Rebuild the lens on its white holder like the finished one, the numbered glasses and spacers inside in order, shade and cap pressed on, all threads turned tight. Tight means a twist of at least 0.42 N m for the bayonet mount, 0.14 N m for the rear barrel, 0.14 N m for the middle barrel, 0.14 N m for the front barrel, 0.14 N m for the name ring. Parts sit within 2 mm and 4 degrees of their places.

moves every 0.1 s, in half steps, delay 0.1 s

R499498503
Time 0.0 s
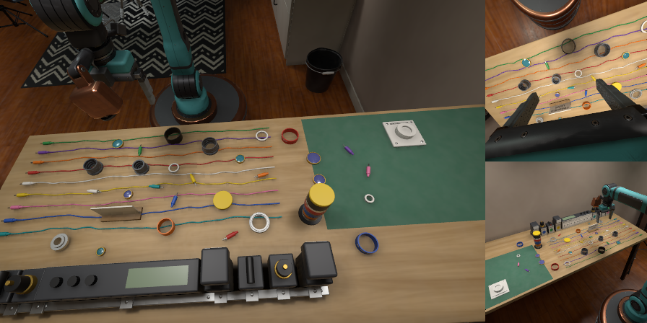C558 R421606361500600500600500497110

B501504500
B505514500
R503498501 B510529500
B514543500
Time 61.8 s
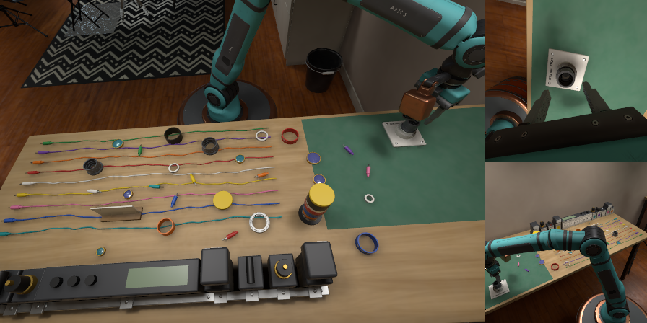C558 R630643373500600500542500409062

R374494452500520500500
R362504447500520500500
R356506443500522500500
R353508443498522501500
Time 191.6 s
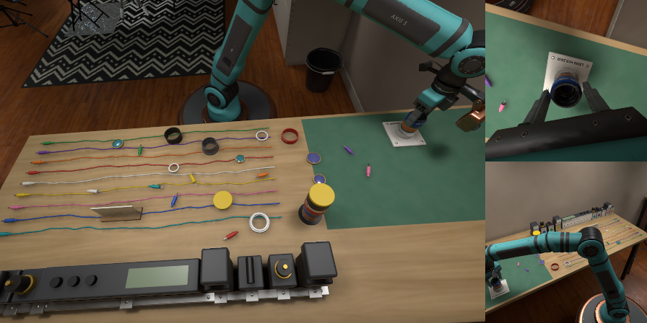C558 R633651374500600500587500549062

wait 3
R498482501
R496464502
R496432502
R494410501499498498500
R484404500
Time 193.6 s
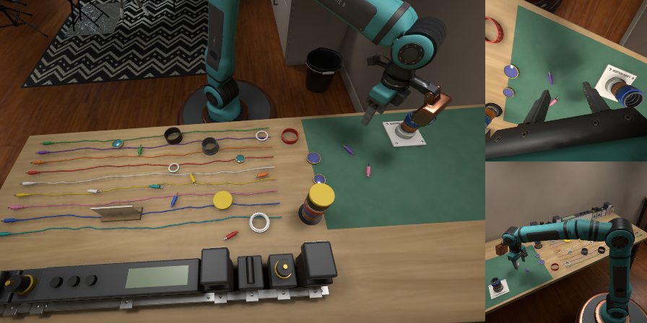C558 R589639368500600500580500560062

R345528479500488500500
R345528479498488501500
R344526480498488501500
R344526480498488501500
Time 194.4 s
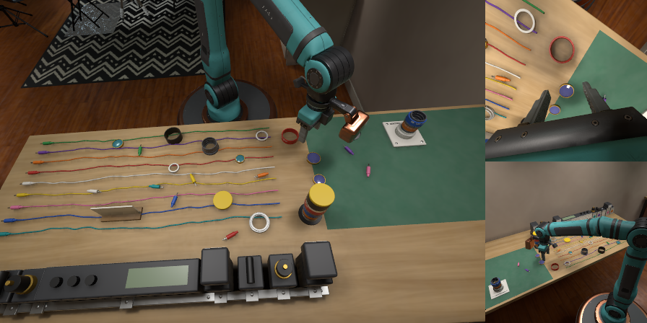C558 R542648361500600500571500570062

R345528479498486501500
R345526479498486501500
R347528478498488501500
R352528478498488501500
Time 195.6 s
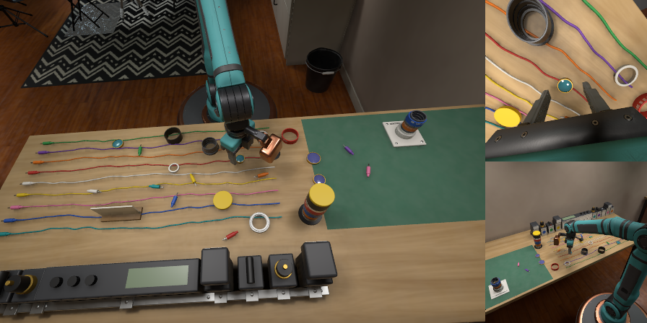C558 R490663354500600500560500580062

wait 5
R501498502
hold
hold
R501504502500498500485
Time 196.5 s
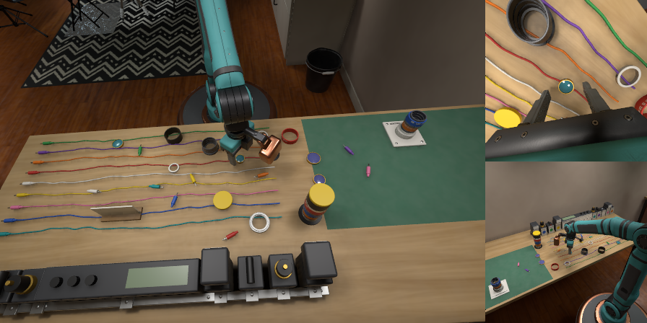C558 R489664354500600500560500580062

R500510500
R500518500
R498520501
R499518503
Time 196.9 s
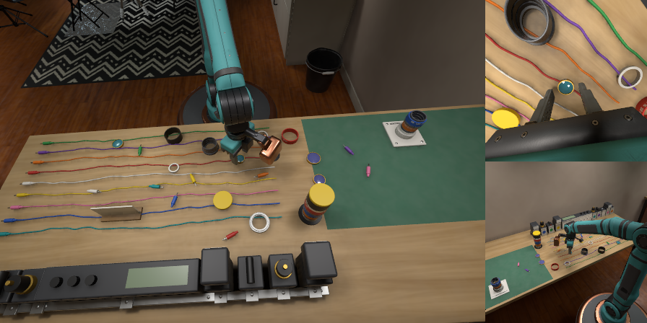C558 R490665354500600500559500580047

R499514503
hold
hold
hold
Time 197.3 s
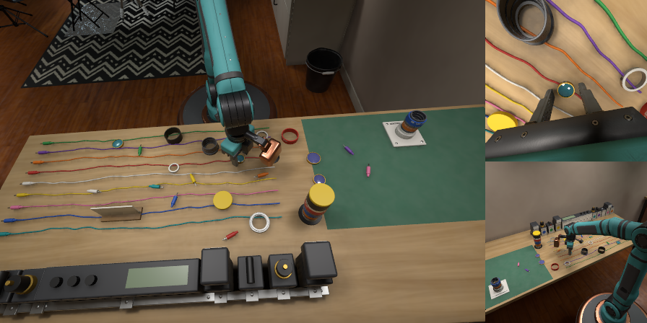C558 R489668354500600500559500580047

hold
R498500501500500500480
hold
hold
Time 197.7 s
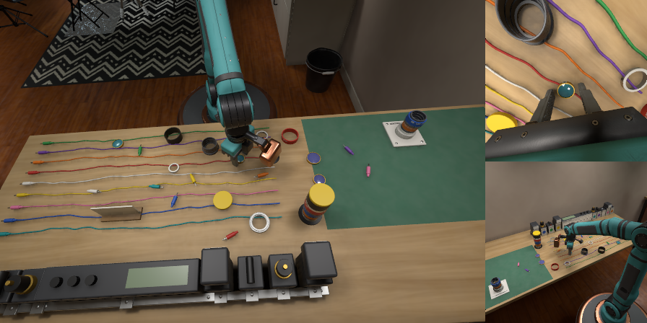C558 R489668354500600500559500580035

hold
R501498502
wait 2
R501484502
R506470503
R523454506
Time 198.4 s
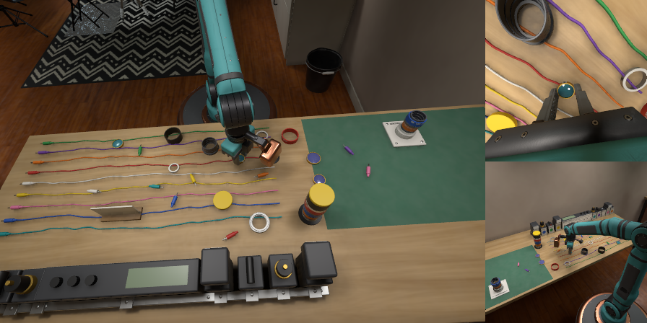C558 R490668354500600500559500580032

R546446509
R578450515499498498500
R607456517499496498500
R628466522499494498500
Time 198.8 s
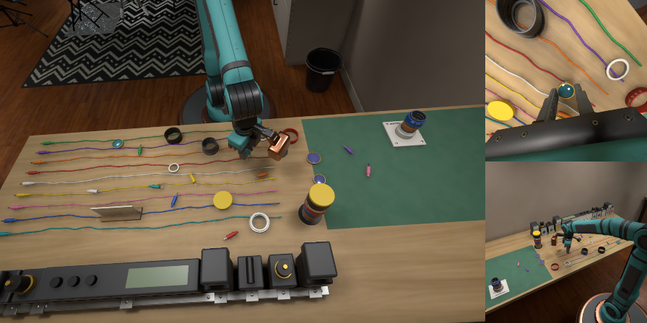C558 R499660355500600500559500581032

R642470523500494500500
R648472525502494499500
R650472526502494499500
R650472526501494497500
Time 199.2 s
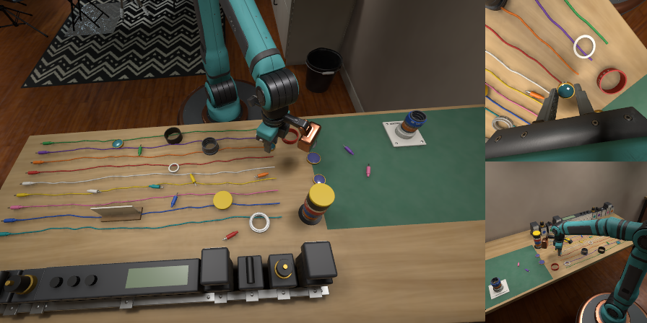C558 R518656358499600500557501582032

R650474526501494497500
R650474526499494498500
R650474526499492498500
R650474526
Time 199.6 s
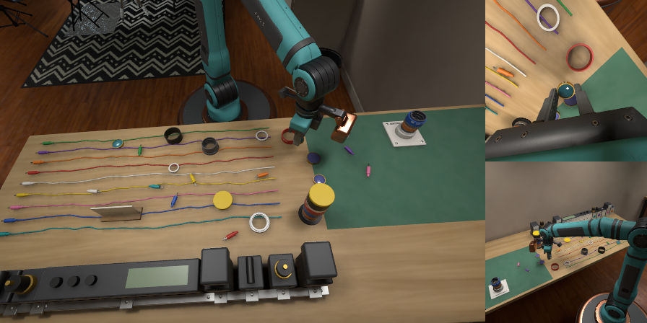C558 R541652361499600500554500584032

R650472526501492497500
R648474527
R648474527502494499500
R648474527502494499500
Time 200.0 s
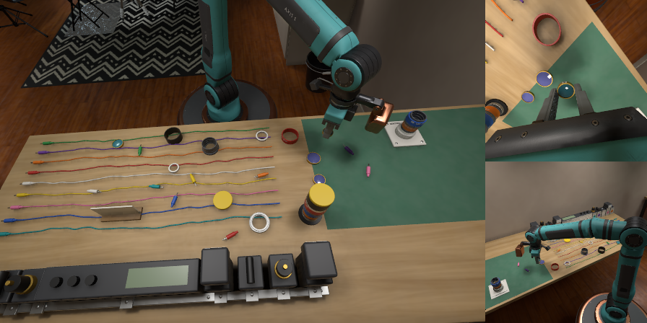C558 R566648364500600500551500586032

R650472526500494500500
R649472524499494498500
R649472524499494498500
R648474525501494497500
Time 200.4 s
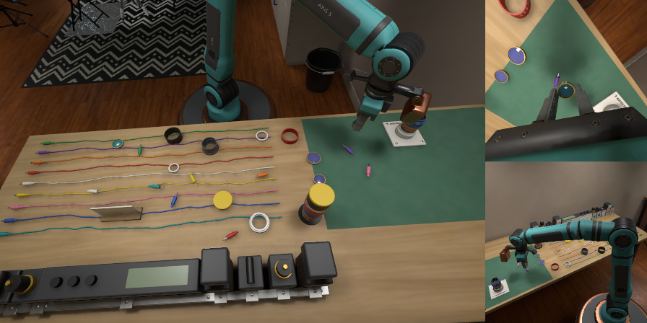C558 R586645367499600500548501588032

R648474527502494499500
R648474527502494499500
R646474526500494500500
R639476525499494498500
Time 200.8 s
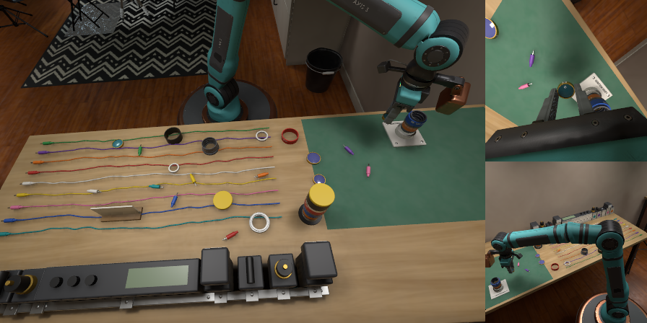C558 R609641370499600500545500589032

R626482523499494498500
R604494521
R581508515
R553518510
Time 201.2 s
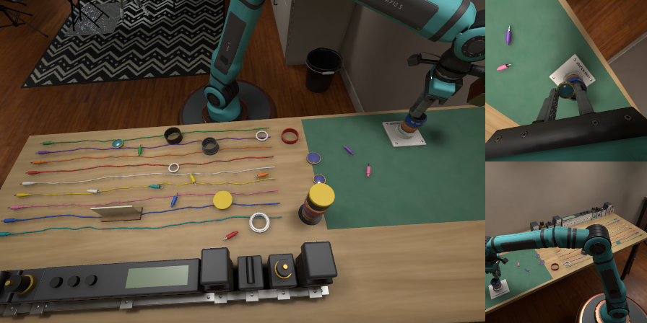C558 R628639373500600500543500590032

R531522506500498500500
hold
R504508503
hold
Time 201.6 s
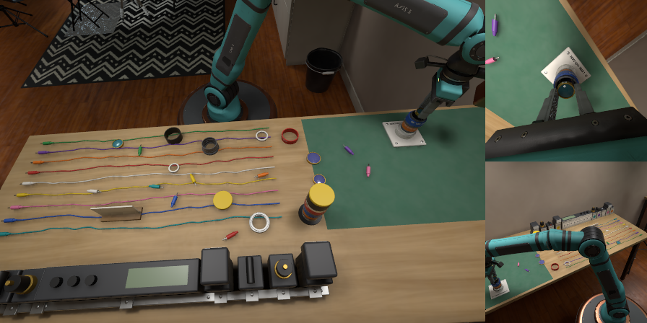C558 R633642374500600500542500591032

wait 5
R496496502
hold
hold
R497502504
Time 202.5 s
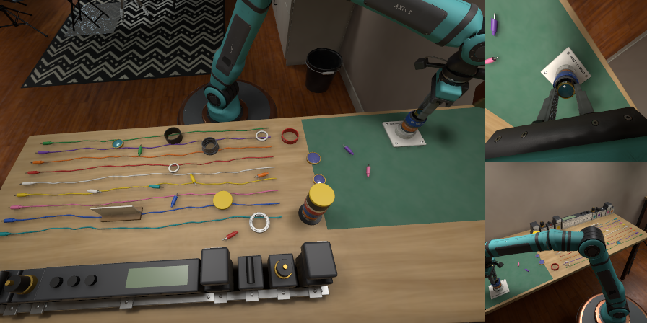C558 R633642374500600500542500591032

R499506503
R499510503
R498510501
hold
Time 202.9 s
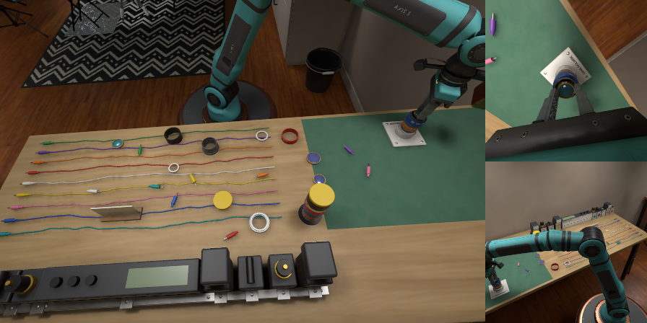C558 R633644374500600500542500591032

hold
hold
hold
R499498503500500500510
R499498503500500500509
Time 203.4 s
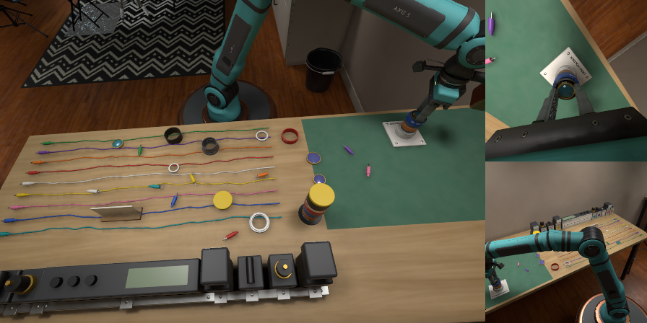C558 R633645374500600500542500591032

hold
hold
hold
hold
